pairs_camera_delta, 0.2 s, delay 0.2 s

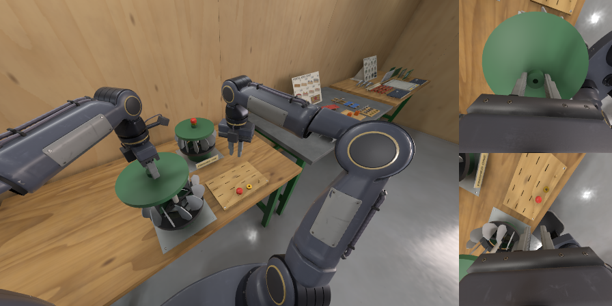R 23 -3 565, 0 75 66, 95 21 -25, 20. L -248 58 491, 0 75 66, 71 47 -53, 35. Base. Camera 672, 0 -75 -66

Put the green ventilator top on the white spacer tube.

R: position x=+0 y=+0 z=+0 | L: position x=+27 y=+9 z=+29 rotation rx=+0.3 ry=+0.2 rz=-0.1 grip=-35 | base forward=+0 left=+0 turn_left=+0.0
